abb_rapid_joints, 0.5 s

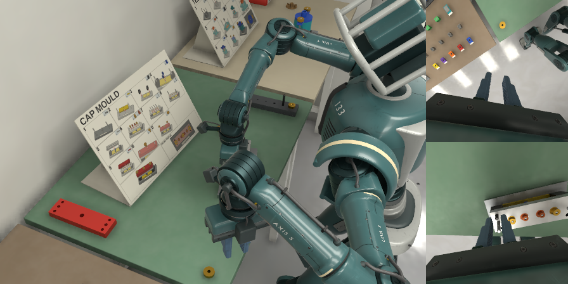R joints 102 -5 -106 88 -77 74 -105, 376 107 99, 0 0 -100, 24 -97 0, 18. L joints 72 112 -40 117 113 -116 -33, 220 479 301, 0 0 -100, -72 -70 0, 24. Torso joints 400. Base. Camera 61 967 1046, 29 -68 -68, -92 -40 1
T_ROB_R: MoveAbsJ [102.3,-5.0,-105.8,87.5,-76.5,74.0,-105.2], vmax, fine, tool0;
T_ROB_R: g_MoveTo 17.7;
T_ROB_L: MoveAbsJ [72.0,112.0,-39.8,116.5,112.9,-115.8,-32.9], vmax, fine, tool0;
T_ROB_L: g_MoveTo 24.2;
Set_torso [399.6];
Set_base [0.0,0.0,0.0];

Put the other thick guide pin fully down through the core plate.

T_ROB_R: MoveAbsJ [107.2,7.9,-106.2,101.3,-75.0,73.7,-100.6], vmax, fine, tool0;
T_ROB_R: g_MoveTo 23.7;
Set_base [-0.2,-0.1,0.0];
